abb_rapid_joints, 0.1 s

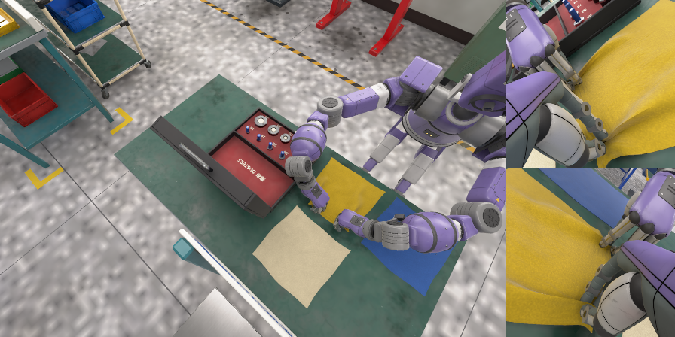R joints 117 39 -72 57 113 -85 -72, 620 -206 14, 0 0 -100, 1 100 0, 0, tips 16 44 120, 21 58 124, 4 57 123, -12 56 122. L joints 118 7 -71 51 100 -73 -50, 622 -75 16, 0 0 -100, 0 100 0, 0, tips 18 -37 124, 27 -49 125, 3 -44 124, -12 -47 122. Torso joints 265. Base. Camera 1004 -181 919, -33 -30 -89, -66 76 -1
T_ROB_R: MoveAbsJ [117.3,38.8,-71.8,57.4,112.7,-85.2,-72.2], vmax, fine, tool0;
T_ROB_R: g_MoveTo 0.0;
T_ROB_R: Set_thumb [16.3,44.1,120.4];
T_ROB_R: Set_index [21.1,57.8,124.0];
T_ROB_R: Set_middle [4.2,56.9,123.1];
T_ROB_R: Set_ring [-12.4,56.1,121.6];
T_ROB_L: MoveAbsJ [117.9,6.7,-71.1,51.5,99.9,-73.4,-49.8], vmax, fine, tool0;
T_ROB_L: g_MoveTo 0.0;
T_ROB_L: Set_thumb [18.2,-37.4,123.7];
T_ROB_L: Set_index [26.8,-48.9,124.9];
T_ROB_L: Set_middle [3.2,-43.7,123.8];
T_ROB_L: Set_ring [-12.4,-47.4,121.9];
Set_torso [264.6];
Set_base [0.0,0.0,0.0];

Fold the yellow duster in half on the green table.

T_ROB_R: MoveAbsJ [117.1,38.5,-71.9,57.0,112.5,-85.3,-72.4], vmax, fine, tool0;
T_ROB_R: Set_thumb [17.0,52.8,118.1];
T_ROB_R: Set_index [20.6,48.3,121.6];
T_ROB_R: Set_middle [4.1,54.0,122.8];
T_ROB_R: Set_ring [-12.4,54.1,121.6];
T_ROB_L: MoveAbsJ [117.5,6.7,-71.4,51.3,99.7,-73.3,-50.2], vmax, fine, tool0;
T_ROB_L: Set_thumb [17.8,-60.7,113.8];
T_ROB_L: Set_index [19.7,-36.9,119.0];
T_ROB_L: Set_middle [4.4,-39.2,121.1];
Set_base [0.0,0.2,0.0];
